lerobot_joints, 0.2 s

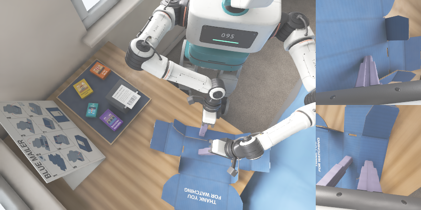R joints 108 13 -112 108 -105 70 9, 471 -11 35, 43 0 -90, -90 -1 -43, 0. L joints 87 24 -95 73 -70 60 -136, 553 1 18, 4 -51 -86, 0 -86 51, 0. Torso joints 241. Base. Camera 712 -121 932, -35 -12 -93, -21 98 -5
{"right_j1.pos": 107.8, "right_j2.pos": 12.9, "right_j3.pos": -111.6, "right_j4.pos": 108.0, "right_j5.pos": -104.5, "right_j6.pos": 70.3, "right_j7.pos": 8.5, "right_grip.pos": 0, "left_j1.pos": 87.3, "left_j2.pos": 23.6, "left_j3.pos": -94.8, "left_j4.pos": 73.5, "left_j5.pos": -70.2, "left_j6.pos": 60.1, "left_j7.pos": -136.0, "left_grip.pos": 0, "t1.pos": 241.0, "forward.pos": 0.0, "left.pos": 0.0, "turn_left.pos": 0.0}

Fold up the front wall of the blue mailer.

{"right_j1.pos": 105.4, "right_j2.pos": 12.4, "right_j3.pos": -113.3, "right_j4.pos": 105.2, "right_j5.pos": -105.8, "right_j6.pos": 68.2, "right_j7.pos": 7.1, "right_grip.pos": 0, "left_j1.pos": 86.6, "left_j2.pos": 22.7, "left_j3.pos": -94.9, "left_j4.pos": 72.0, "left_j5.pos": -69.4, "left_j6.pos": 61.2, "left_j7.pos": -136.9, "left_grip.pos": 0, "t1.pos": 238.6, "forward.pos": 0.3, "left.pos": 0.2, "turn_left.pos": 0.0}
